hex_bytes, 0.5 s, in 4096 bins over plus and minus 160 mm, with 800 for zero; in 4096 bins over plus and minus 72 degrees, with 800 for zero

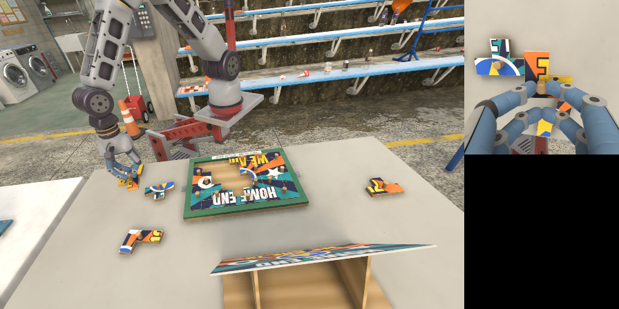R -384 445 527, 0 100 0, -95 0 -30, 8, tips 18 -12 146, 18 12 146, -18 6 143, -18 -6 143. Base. Camera 1335, -5 61 79, 100 8 0

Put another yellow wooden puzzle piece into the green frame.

8724E47B78058093ABFFF800800800800800800800800800800800800800800800
